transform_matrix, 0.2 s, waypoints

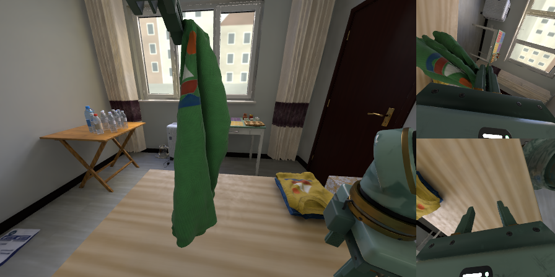R 422 -202 175, 15 0 -99, -93 33 -14, 51. L 512 86 540, 87 1 -49, 49 1 87, 4. Base. Head 6 20. Camera 243 11 454, 93 9 -34, 10 -100 0
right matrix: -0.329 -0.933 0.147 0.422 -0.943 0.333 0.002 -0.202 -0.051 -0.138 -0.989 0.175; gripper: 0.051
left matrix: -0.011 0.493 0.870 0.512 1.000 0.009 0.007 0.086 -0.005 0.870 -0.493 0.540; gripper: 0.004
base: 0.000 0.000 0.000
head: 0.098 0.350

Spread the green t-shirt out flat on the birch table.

right matrix: -0.329 -0.933 0.147 0.422 -0.943 0.333 0.004 -0.203 -0.052 -0.137 -0.989 0.174
left matrix: -0.011 0.492 0.870 0.513 1.000 0.008 0.008 0.085 -0.003 0.870 -0.492 0.540; gripper: 0.000
base: -0.004 0.030 0.000
head: 0.097 0.353
